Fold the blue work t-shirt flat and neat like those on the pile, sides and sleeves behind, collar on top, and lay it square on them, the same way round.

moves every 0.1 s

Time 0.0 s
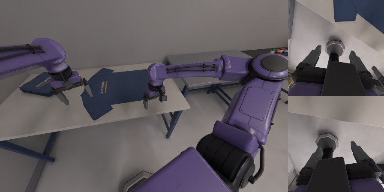C547 R508618345500600500587500550094e586547319 L416593334500600500587500550094e423522251 E470547

hold
E510499
E535497
E568493
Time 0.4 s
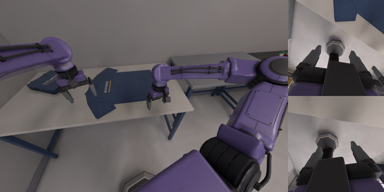C546 R516618344500600500590500543094e592547312 L423593339500600500590500543094e425523256 E474546

E597490
E611489
E605490
E579492
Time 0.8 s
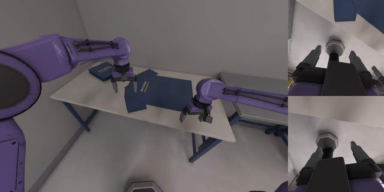C544 R561619323500600500600500501094e616547262 L475594358500600500600500501094e441523283 E499544

hold
hold
hold
hold
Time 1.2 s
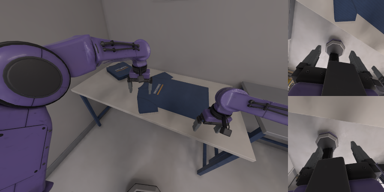C543 R571619315500600500599500490094e619548248 L489594359500600500599500490094e447524288 E506543

hold
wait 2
B502500499
B509500496
B519500491
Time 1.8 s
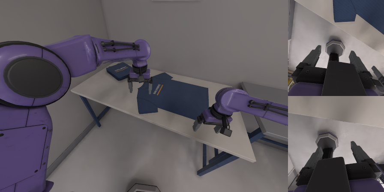C543 R571619316500600500599500490094e619548249 L489594360500600501599500490094e447524289 E506543

B529500486
B539499481
B548499476
B556499474
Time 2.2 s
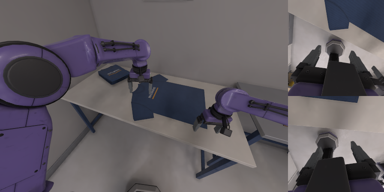C543 R571619315500600500599500490094e618548247 L489594360500600500599500490094e446524286 E506543

B562498472
B566498468
R501501501 B569498468
B570498468
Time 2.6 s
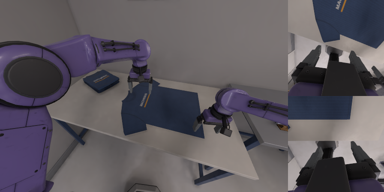C543 R571619315500600500599500490094e618548246 L489594359500600500599500490094e446524284 E506543

L501500500 B569498467
B566498468
B562498471
R500499498 B557498473
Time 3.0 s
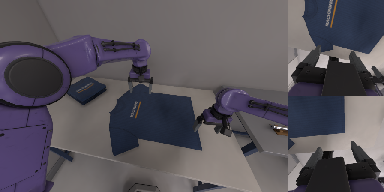C543 R571619315500600500599500490094e618548246 L489594359500600500599500490094e446524285 E506543

B550499477
B541499482
R499499499 B531499486
B521499490
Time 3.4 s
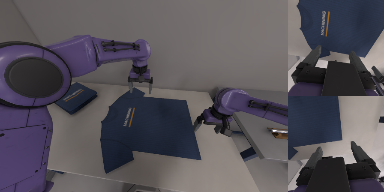C543 R571620315500600500599500490094e618548247 L489594359500600500599500490094e447524286 E506543

R499498497 B511500496
hold
hold
hold
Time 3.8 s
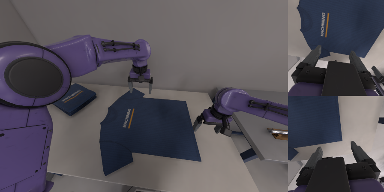C543 R571619315500600500599500490094e619548249 L489594360500600500599500490094e447524289 E506543

hold
L500501501
hold
hold
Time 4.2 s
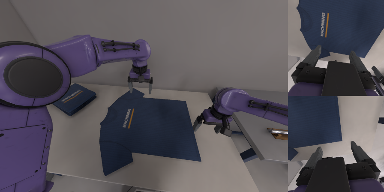C543 R571619315500600500599500490094e618548248 L489594359500600500599500490094e447524288 E506543

hold
E501504
E505519
E510539
